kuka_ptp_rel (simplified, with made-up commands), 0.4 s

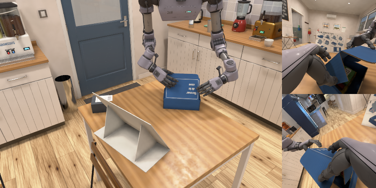R joints -22 -3 120 53 -78 10, 294 -51 197, -33 82 -47, 94 25 -22, 84, tips 16 -1 126, 25 97 127, 5 98 125, -16 100 122, -39 99 105. L joints -10 14 95 86 -68 -39, 349 125 137, -21 -75 -63, -82 48 -31, 61, tips 15 -9 124, 24 -85 125, 5 -85 125, -14 -85 121, -36 -85 109. Torso joints 643. Base. Camera 1537 -213 810, -86 -4 -51, -3 100 -4

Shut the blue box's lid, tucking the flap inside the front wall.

R: GRIP(82.4)
R: SET_little({little_x -0.1, little_y -1.8, little_z 0.2})
L: PTP_REL {A1 -2.12, A2 0.49, A3 9.77, A4 -7.53, A5 -6.22, A6 21.23}
L: GRIP(65.3)
L: SET_thumb({thumb_x -0.1, thumb_y 2.6, thumb_z 0.1})
L: SET_index({index_x 0.5, index_y -3.4, index_z -0.1})
L: SET_middle({middle_x 0.0, middle_y -2.7, middle_z 0.0})
L: SET_ring({ring_x -0.4, ring_y -2.6, ring_z 0.0})
L: SET_little({little_x -0.4, little_y -1.3, little_z 0.5})
